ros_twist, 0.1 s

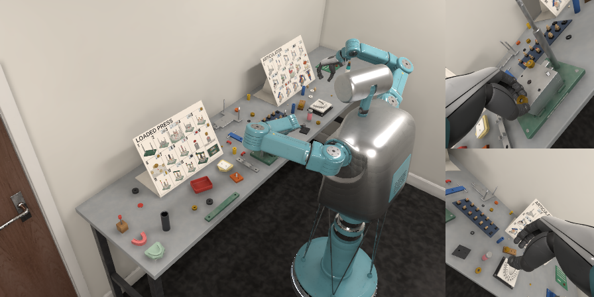R 431 -350 297, 0 0 -100, 100 0 0, 29, tips 15 25 124, 23 69 125, 7 69 125. L 453 42 87, 0 0 -100, -98 21 0, 14, tips 16 -34 123, 24 -63 124, 5 -64 124. Base. Camera -399 1394 1388, 51 -57 -64, -75 -66 0

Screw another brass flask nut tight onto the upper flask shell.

right_twist: {linear: {x: 0.000, y: 0.000, z: 0.000}, angular: {x: 0.00, y: 0.00, z: 0.00}}
right_gripper: {position: 0.029}
right_thumb: {thumb_x: 0.000, thumb_y: 0.000, thumb_z: 0.000}
right_index: {index_x: 0.000, index_y: 0.000, index_z: 0.000}
right_middle: {middle_x: 0.000, middle_y: 0.000, middle_z: 0.000}
left_twist: {linear: {x: -0.002, y: 0.006, z: 0.000}, angular: {x: 0.02, y: 0.00, z: -1.84}}
left_gripper: {position: 0.000}
left_thumb: {thumb_x: 0.000, thumb_y: 0.000, thumb_z: 0.000}
left_index: {index_x: 0.001, index_y: -0.009, index_z: 0.005}
left_middle: {middle_x: 0.000, middle_y: 0.000, middle_z: 0.000}
cmd_vel: {linear: {x: 0.000, y: 0.000}, angular: {z: 0.00}}
